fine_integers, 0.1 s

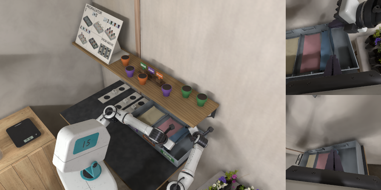R 750 -19 971, 49 65 -57, 10 -70 -71, 2. L 563 -35 975, 55 10 -83, 14 -99 -3, 2. Base. Camera -77 -660 2153, 43 61 -66, 82 -57 -1
75020,-1924,97095,-22562,1383,-6521,199,56272,-3540,97469,-29382,-1870,-8888,201,0,0,0

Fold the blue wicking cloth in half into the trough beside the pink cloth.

75184,-3154,96279,-23183,1184,-6676,0,56466,-4803,96470,-29197,-1747,-8631,153,-5,0,-1
